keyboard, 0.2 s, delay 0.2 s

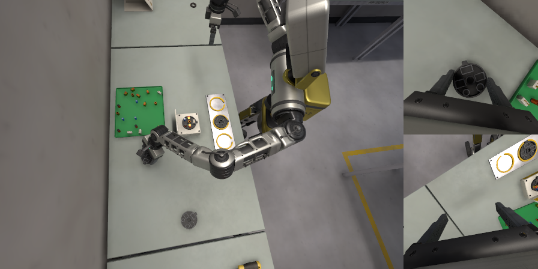R 120 655 758, 0 100 0, -12 0 -99, 110. L -169 918 217, -35 91 -24, -56 0 83, 74. Base. Camera 953, 10 93 34, 99 -10 0

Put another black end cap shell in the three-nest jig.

L> d30 r44 w12 e15 x10
